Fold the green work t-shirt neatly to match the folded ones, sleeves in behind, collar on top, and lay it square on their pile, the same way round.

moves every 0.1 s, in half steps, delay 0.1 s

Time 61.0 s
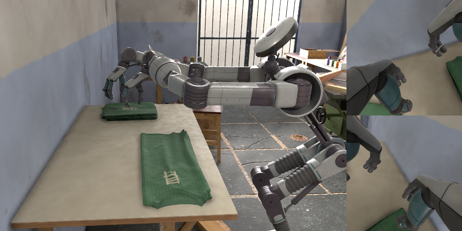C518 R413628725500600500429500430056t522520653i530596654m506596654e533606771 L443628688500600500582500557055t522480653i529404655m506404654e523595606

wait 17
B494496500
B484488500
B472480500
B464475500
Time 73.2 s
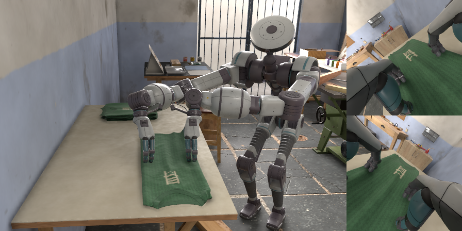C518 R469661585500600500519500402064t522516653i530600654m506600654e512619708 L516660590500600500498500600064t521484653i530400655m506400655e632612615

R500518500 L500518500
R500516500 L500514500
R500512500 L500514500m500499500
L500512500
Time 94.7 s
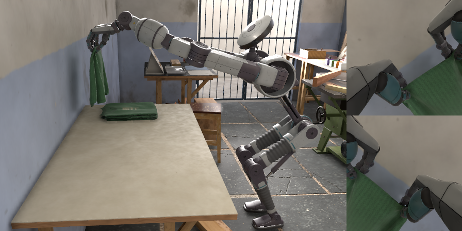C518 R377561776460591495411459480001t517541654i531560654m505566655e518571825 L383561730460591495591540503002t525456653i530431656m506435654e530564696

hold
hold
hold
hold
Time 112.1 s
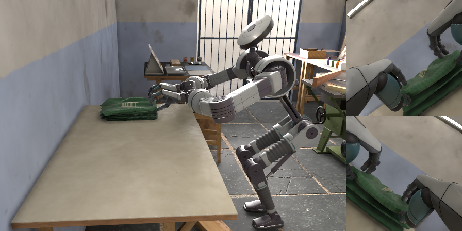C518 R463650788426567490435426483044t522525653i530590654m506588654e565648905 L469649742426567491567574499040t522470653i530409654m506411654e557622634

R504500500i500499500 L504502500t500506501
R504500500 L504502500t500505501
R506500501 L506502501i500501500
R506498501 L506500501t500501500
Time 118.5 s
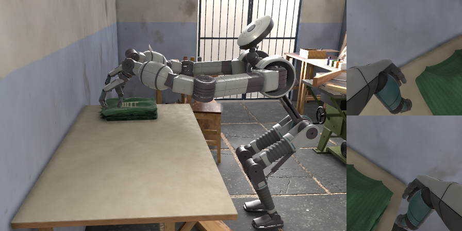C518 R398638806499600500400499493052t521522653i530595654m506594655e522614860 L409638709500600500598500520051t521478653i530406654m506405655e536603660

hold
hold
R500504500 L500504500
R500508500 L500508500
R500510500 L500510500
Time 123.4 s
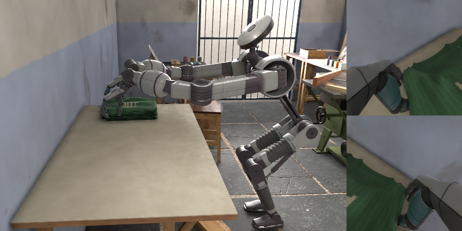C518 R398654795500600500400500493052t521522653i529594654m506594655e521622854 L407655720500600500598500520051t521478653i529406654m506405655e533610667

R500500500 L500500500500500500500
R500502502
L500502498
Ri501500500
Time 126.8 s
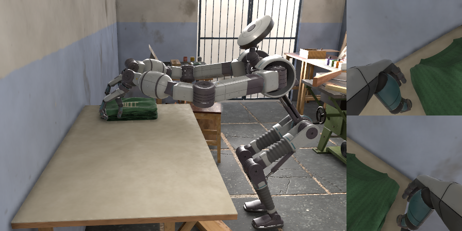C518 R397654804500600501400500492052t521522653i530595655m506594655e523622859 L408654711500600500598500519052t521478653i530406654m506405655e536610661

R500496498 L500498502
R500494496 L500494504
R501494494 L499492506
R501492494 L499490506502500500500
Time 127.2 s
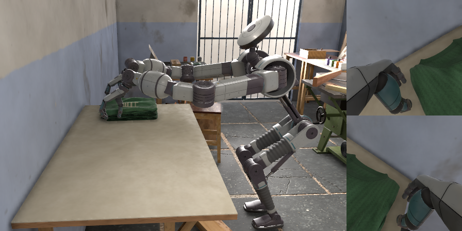C518 R397653804500600500400500492052t521522653i530595655m506594655e523622858 L408654711500600500598500519052t521478653i530406654m506405655e536610662

R501492494498502500500 L499490506
R503492492 L501492508
R503494490 L501496512
R501496488 L501498512
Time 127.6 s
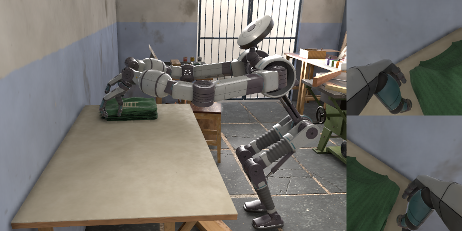C518 R398652802500600500400500493052t521522653i530595655m506594655e522622858 L408652713500600500598500519052t521478653i530406654m506405655e536610662

R501498488 L499498512
R501500488 L499500512e495494508
R501500490 L501500512e495492506
R501500490 L501500512
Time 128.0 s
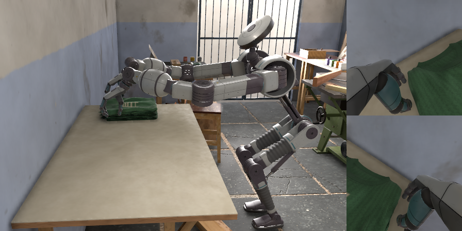C518 R398651799500600500400500493052t521522653i530595655m506594655e522621857 L408652715500600500598500519052t521478653i530406654m506405655e535609663

R503502488 L501502510
R503500488 L499502510
R501502488 L499500510
R501500488 L501500512
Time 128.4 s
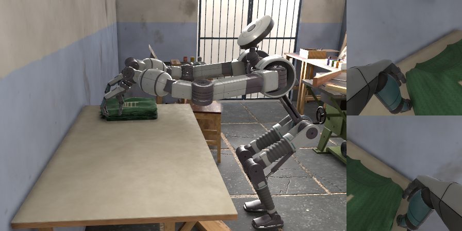C518 R399651797500600500400500493052t521522653i530595655m506594655e522622856 L408652718500600500598500519052t521478653i530406654m506405655e534609665

R501500488 L501500512
R501500488 L501502512
R501502488 L499502512
R501502488 L499502512
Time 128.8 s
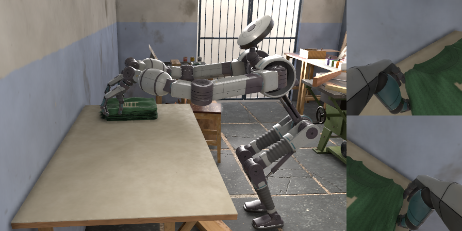C518 R399652795500600500400500493052t521522653i530595655m506594655e521622855 L408652720500600500598500519052t521478653i530406654m506405655e534609665

R501502488e498494498 L499502512
R501502488 L501502512
R501500490 L501502512
R501502488 L501502512
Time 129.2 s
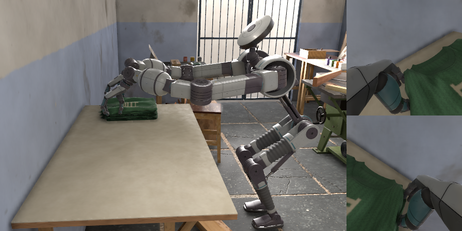C518 R399652792500600500400500493052t521522653i530595655m506594655e521621853 L408652723500600501598500519052t521478653i530406654m506405655e533609667

R501502490 L499504510
R501502492 L499504508
R501502494 L499502508
R501502494 Lt500501500i501500501
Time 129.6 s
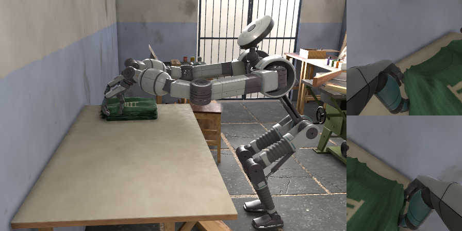C518 R399652790500600500400500493052t521522653i530595655m506594655e521621853 L408652724500600500598500519052t521478653i529406654m506405655e533609668

L500504504
Rt500499501
Ri500499500 L500504502500500498500
Lt501501500
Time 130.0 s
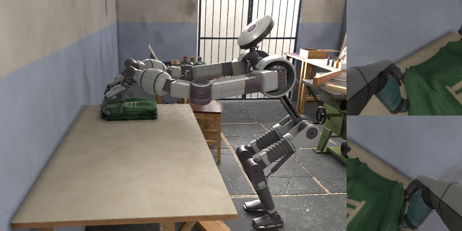C518 R399652790500600500400500493052t521522653i530595655m506594655e521622852 L408652725500600500598500519052t521478653i530406655m506405655e533609669

hold
hold
L500502500
hold
Rt501500499
Lt500500499i500500499
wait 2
Rt500501500
L500502500
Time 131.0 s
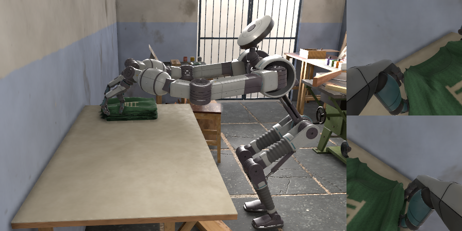C518 R399652790500600500400500493052t521522653i530594655m506594655e521622852 L408652725500600500598500519052t521479652i530406654m506405655e533609669

R500500502 L500504498t500500501
R500502504 L498504496
R499502508 L499504492
R497502512 L499504488i500500501
R496500516 L502504484
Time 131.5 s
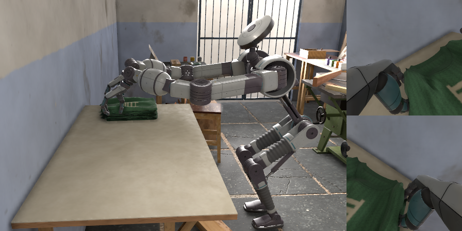C518 R399652791500600500400500493051t522522653i530594655m506594655e521622853 L408653724500600501598500519052t521479653i530406654m506405655e533610668

R498502518 L502502480
R498502522 L501502476
R497502524 L501504474
R497500524 L501502476
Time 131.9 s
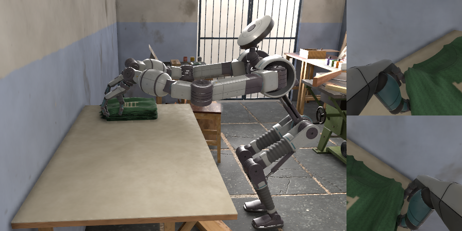C518 R399653796500600500400500493051t522522653i530594655m506594655e522622855 L408653719500600500598500519052t521479653i530406655m506405655e534610665

R497500524 L501498476
R497496526 L501494474
R499494526 L503492472
R499488526 L503488476
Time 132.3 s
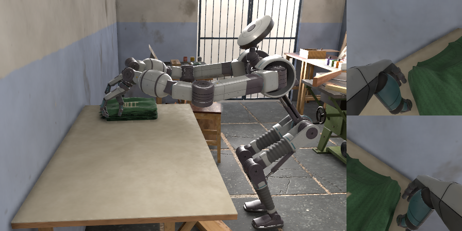C518 R398652801500600500400500493051t522522653i530594655m506594655e523622858 L409652714500600500598500519052t521479653i530406655m506405655e536610662

R500486522 L502484480
R498482516 L501482486
R499482510 L501482490
R499480506 L501480494
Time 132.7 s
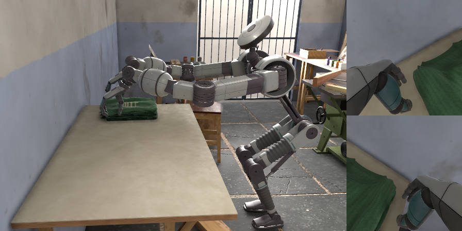C518 R398649804500600499400500493051t522522653i530594655m506594655e523621859 L409649711500600500598500519052t521479653i530406655m506405655e536609661

R499478506 L501478494e500482496
R499476506 L500476496
R500474504 L500474496
R500476502 L500476498
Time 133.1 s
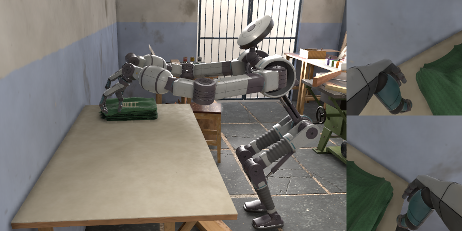C518 R398644805500600500400500493051t522522653i530594655m506594655e522618860 L409644710500600500598499519052t521479653i530406655m506405655e536606660

R500476502 L500476498
R500480502 L500480498
R500484500e498484502 L500484500
R500488500 L500488500
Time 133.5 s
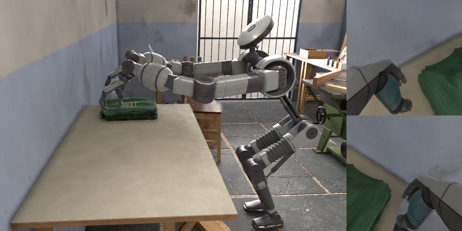C518 R398640806500600500400500493051t522522653i530594655m506594655e522616860 L409640709500600501598500519052t521479653i530406655m506405655e536604660

R500492500 L500492500
hold
R500500500
hold
hold
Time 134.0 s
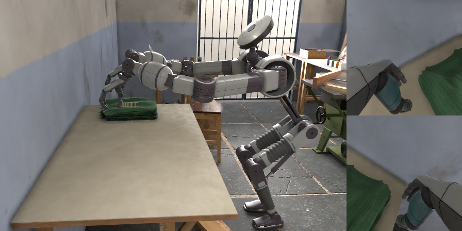C518 R398638806500600500400500493051t522522653i530594655m506594655e522615860 L409639709500600500598499519052t521479653i530406655m506405655e536603660

hold
hold
R500500502
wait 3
R502496500t500497501i500503500m500503500 L504494500t500502500i500498500m500498500
R506490501502498502500t500494501i500506500m500506500 L508488501498500502500t500506500i500494500m500494500
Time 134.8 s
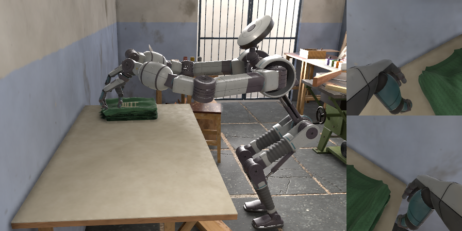C518 R398638806500600500400500493052t521522653i530594655m506595655e522615860 L409639709501600500598499519053t521479653i530406655m506405655e536603660

R514478501t500491500i500509500m500509500 L512478501t500509500i500491500m500491500
R520470502500500504500t500489500i500511500m500510500 L518472502500502504500t500511500i500489500m500490500
R528460501500500504500t500488500i500511500m500511500 L526460503499502506500t500511500i500489500m500489500
R534456500499498506500t500488500i500511500m500511500 L534454502499502506500t500511500i500489500m500489500e520482466
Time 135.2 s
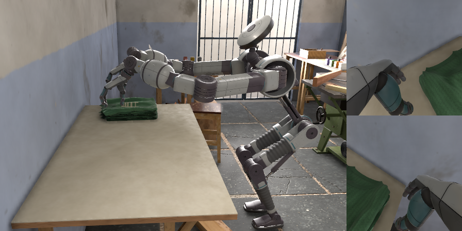C518 R402633806497600500400497492077t521510654i530607655m506606655e524614864 L413633710497600499598503518076t521490653i530393655m506393655e538602656

R544448501499498506500t500489500i500511500m500511500 L542448502499502506500t500511500i500489500m500489500e522478462
R550448501499498506500t500489500i500511500m500511500 L548446505499504506500t500512500i500489500m500489500e524480460
R556452502499498506500t500489500i500510500m500511500 L554452506497504506500t500512500i500489500m500489500
R558458502499498506500t500489499i500510499m500511500 L556456506499502506500t500511499i500490499m500489500
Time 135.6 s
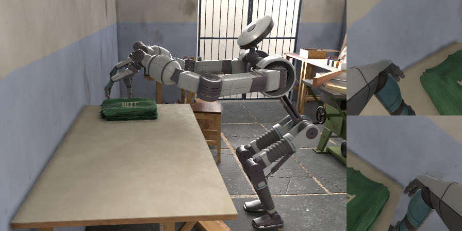C518 R410623806492600500401493491102t521497654i530620655m506619655e526614871 L421623710493600499598507516102t521503654i530380655m505381655e542599650

R562464503497498506500t500491498i500508498m500510499 L560464506499504506500t500508498i500492498m500491499
R564468503498498504500i500505499e523494545 L562466507500504504500
R566470501500498504500 L564468507500504504500
R566468501500498504500i500501500m500501500 L565468509500502504500e530486465
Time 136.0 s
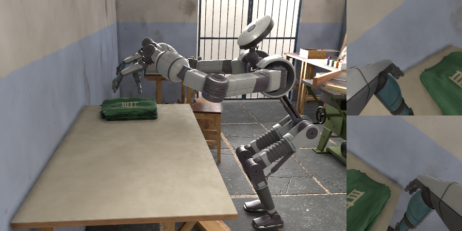C518 R423615807487599499401487490119t521487652i530630653m506630654e531614880 L433616711488599498598513514119t521513652i530373654m505371654e548597641

R570472503 L568472507500502504500e532488463
R572472502500498502500 L569472509500504504500e530490467
R574476502500498504500 L573476510500504502500e527494471
R576476502500498504500 L575476510500504504500e529490471
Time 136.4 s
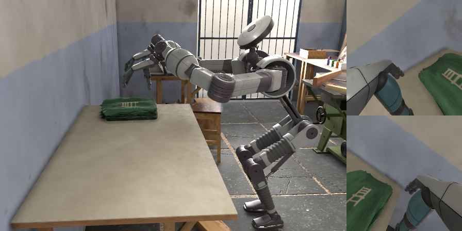C518 R440609807483599499402483489119t521486652i530630653m506631654e538613891 L450609713483598498598517512119t521513652i530373654m505370654e556595632

R578480502498500504500 L577478512500504504500e531492469
R580482500498500504500 L579480512500504504500e529496473
R582486503500498504500 L579484512500502502500e529494473
R580486502500498502500 L579488510500502502500e529494475
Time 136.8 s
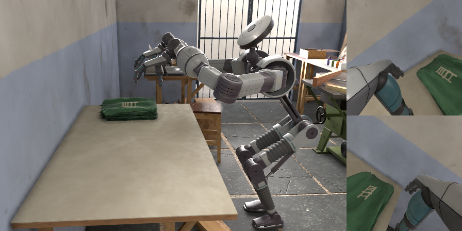C518 R456605807479598498403479488119t521486652i530630653m506631654e545613899 L466605715479598498597522509119t521513652i530373654m505370654e563594626

R574492500500498502500 L573492512500502502500e527496477
R566494501 L565494509500502502500e524494480
R554498500500498502500 L551498509500502502500
R542498500 L540498506500502500500
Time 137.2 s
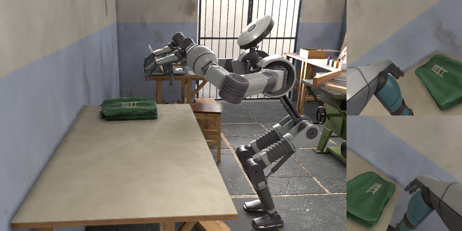C518 R470603807476597498404476487119t521486652i530630653m506631654e550613904 L480603717475597498597525508119t521513652i530373654m505370654e568593621

R530502501 L528502505
R518500502 L518500502
R508500501 L510502501500500500500
hold
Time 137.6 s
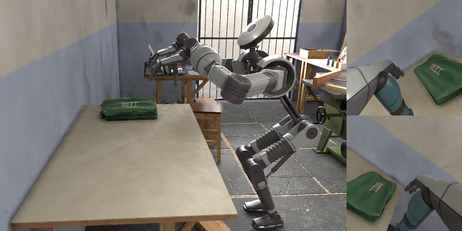C518 R475603808476597497404476487119t521486652i530630653m506631654e552613906 L484603718476597498597525507119t521513652i530373654m505370654e569593620

hold
L498500500
hold
hold
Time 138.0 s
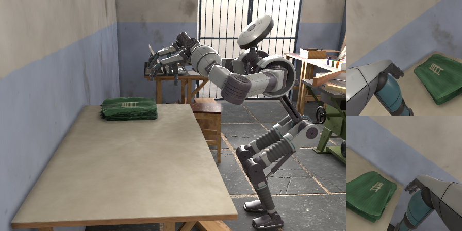C518 R475603808476597497404476487119t521486652i530630653m506631654e551613906 L484603718476597498597525507119t521513652i530373654m505370654e569593620

hold
hold
hold
hold
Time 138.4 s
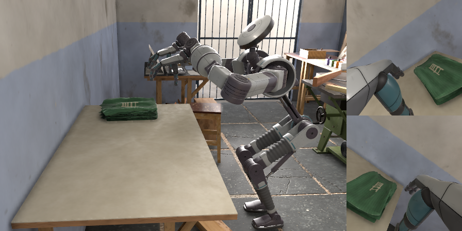C518 R475603808476597497404476487119t521486652i530630653m506631654e551613906 L484603718476597498597524507119t521513652i530373654m505370654e569593620

hold
hold
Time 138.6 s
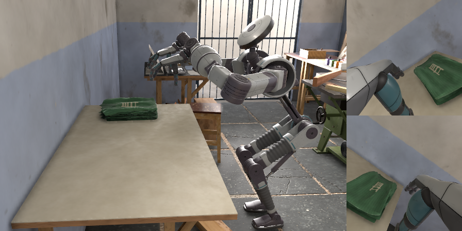C518 R475603808476597497404476487119t521486652i530630653m506631654e551613906 L484603718476597498597524507119t521513652i530373654m505370654e569593620

hold
hold
hold
hold
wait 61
done
